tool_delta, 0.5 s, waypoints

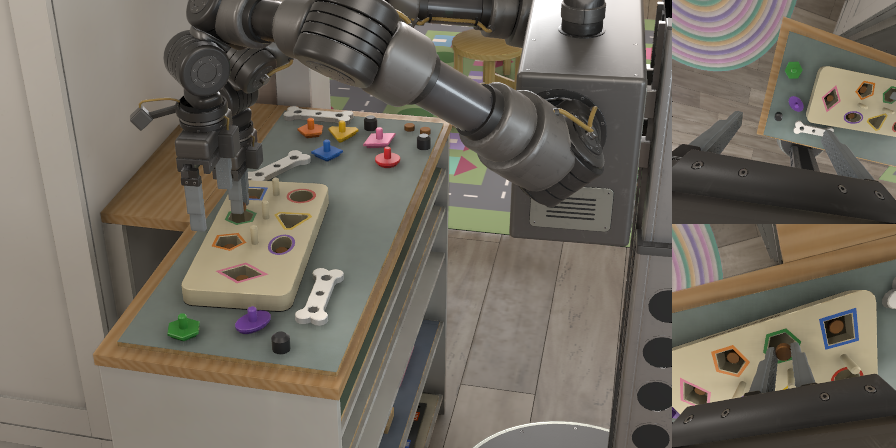R -204 956 1713, 0 100 0, 25 0 97, 21. L -204 766 1379, 0 100 0, 22 0 98, 110. Base. Camera 1024, -2 51 86, 100 4 0

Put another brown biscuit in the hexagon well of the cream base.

R500496514500500500496 L500501500 B500500500
